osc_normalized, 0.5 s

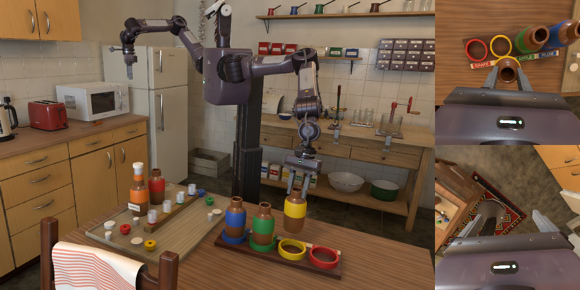R 488 -336 495, 0 0 -100, 0 -100 0, 110. L 42 718 201, 21 13 -97, 57 -82 1, 39. Base. Camera 613 1502 646, -33 -90 -29, -94 33 3

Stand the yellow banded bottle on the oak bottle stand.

[0.000, 0.000, 0.000, 0.000, 0.000, 0.000, -1.00, -0.083, 0.133, -0.021, -0.003, -0.001, 0.015, 0.47, 0.000, 0.000, 0.000]
